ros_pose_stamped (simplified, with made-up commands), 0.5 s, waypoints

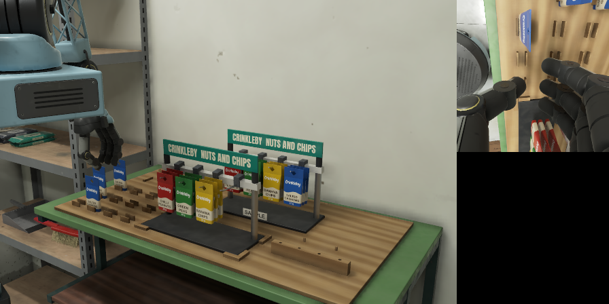R 401 441 194, 20 5 -98, 94 28 21, 17, tips 0 -22 176, 30 19 178, 0 19 178, -30 20 178. Camera -186 -925 614, 60 75 -26, 78 -62 0
pose: {position: {x: 0.4007, y: 0.4410, z: 0.1939}, orientation: {x: 0.594, y: 0.797, z: 0.081, w: 0.064}}
gripper: {position: 0.0174}
thumb: {thumb_x: 0.0000, thumb_y: -0.0215, thumb_z: 0.1759}
index: {index_x: 0.0303, index_y: 0.0194, index_z: 0.1785}
middle: {middle_x: 0.0000, middle_y: 0.0192, middle_z: 0.1780}
ring: {ring_x: -0.0303, ring_y: 0.0197, ring_z: 0.1780}

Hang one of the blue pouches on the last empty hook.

pose: {position: {x: 0.3865, y: 0.4851, z: 0.1669}, orientation: {x: 0.591, y: 0.800, z: 0.078, w: 0.061}}
gripper: {position: 0.0176}
thumb: {thumb_x: 0.0000, thumb_y: -0.0217, thumb_z: 0.1759}
index: {index_x: 0.0303, index_y: 0.0195, index_z: 0.1784}
middle: {middle_x: 0.0000, middle_y: 0.0193, middle_z: 0.1779}
ring: {ring_x: -0.0303, ring_y: 0.0198, ring_z: 0.1780}
